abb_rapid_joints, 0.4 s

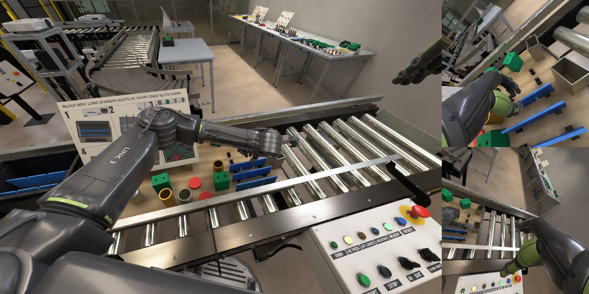R joints 138 64 -90 108 -82 98 -136, 404 -294 436, 0 0 -100, 100 0 0, 96, tips 15 -12 123, 21 106 124, 4 106 125, -13 107 122, -28 104 102. L joints 86 3 -100 87 50 -93 111, 510 -41 71, 2 1 -100, -91 -40 -2, 17, tips 15 -31 124, 24 -63 125, 6 -63 125, -10 -40 66, -21 -39 60. Torso joints 463. Base. Head 10 47. Camera 102 12 558, 67 12 -73, 17 -98 0
T_ROB_R: MoveAbsJ [138.2,63.9,-90.1,107.7,-82.4,97.9,-135.7], vmax, fine, tool0;
T_ROB_R: g_MoveTo 96.0;
T_ROB_R: Set_thumb [15.0,-12.0,123.1];
T_ROB_R: Set_index [21.1,105.6,124.2];
T_ROB_R: Set_middle [4.0,106.3,125.3];
T_ROB_R: Set_ring [-12.5,106.7,121.6];
T_ROB_R: Set_little [-28.1,104.4,102.2];
T_ROB_L: MoveAbsJ [85.5,3.1,-100.1,87.2,49.9,-92.7,111.3], vmax, fine, tool0;
T_ROB_L: g_MoveTo 17.4;
T_ROB_L: Set_thumb [14.7,-30.6,124.5];
T_ROB_L: Set_index [23.6,-62.9,125.3];
T_ROB_L: Set_middle [6.1,-63.0,125.4];
T_ROB_L: Set_ring [-10.0,-40.2,66.1];
T_ROB_L: Set_little [-21.2,-39.4,59.6];
Set_torso [462.8];
Set_base [0.0,0.0,0.0];
Set_head [10.0,46.9];

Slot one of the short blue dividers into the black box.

T_ROB_L: MoveAbsJ [83.6,2.9,-100.8,85.5,48.9,-91.2,110.9], vmax, fine, tool0;
T_ROB_L: g_MoveTo 17.7;
T_ROB_L: Set_thumb [14.7,-30.7,124.5];
T_ROB_L: Set_index [23.6,-63.2,125.3];
T_ROB_L: Set_middle [6.1,-63.2,125.4];
T_ROB_L: Set_ring [-10.0,-40.2,65.7];
T_ROB_L: Set_little [-20.9,-39.4,59.7];
Set_base [0.1,0.0,0.0];
